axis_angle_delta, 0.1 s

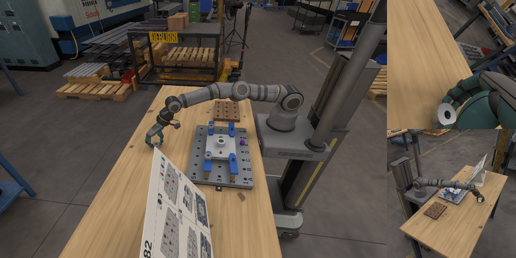R 688 233 16, 0 0 -100, 87 50 0, 28, tips 13 16 105, 20 58 106, 5 57 105. Base. Camera 417 882 633, 10 -78 -61, -99 -12 -1

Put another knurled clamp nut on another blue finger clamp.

position: 0.0 0.0 0.0; gripper: 1.2; thumb: 0.1 1.0 -0.2; index: -0.1 -0.4 -0.1; middle: 0.0 0.0 -0.1
base: 0.0 0.0 0.0
